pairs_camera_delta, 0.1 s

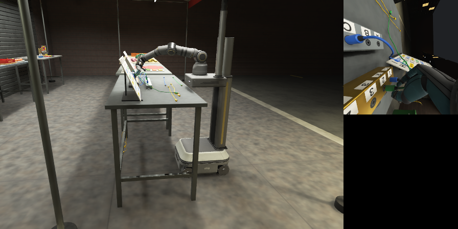R -323 -327 1929, -52 85 -9, 38 13 -91, 7, tips 13 25 105, 13 53 106, 5 37 62. Base. Camera 1203, 2 -95 -31

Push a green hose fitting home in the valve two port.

position x=+0 y=+0 z=+0 grip=-7 thumb thumb_x=+0 thumb_y=+5 thumb_z=+0 index index_x=+1 index_y=-4 index_z=+0 middle middle_x=+0 middle_y=+0 middle_z=+0 | base forward=+0 left=+0 turn_left=+0.0
